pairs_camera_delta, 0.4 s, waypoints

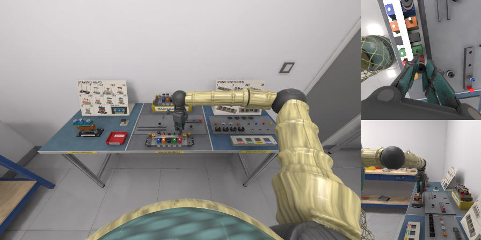R -5 54 800, -1 73 68, 46 -60 65, 19. Head -10 42. Camera 686, 0 -74 -67

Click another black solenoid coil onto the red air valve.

position x=+1 y=+1 z=+0 rotation rx=-0.2 ry=+0.0 rz=-0.1 grip=-8
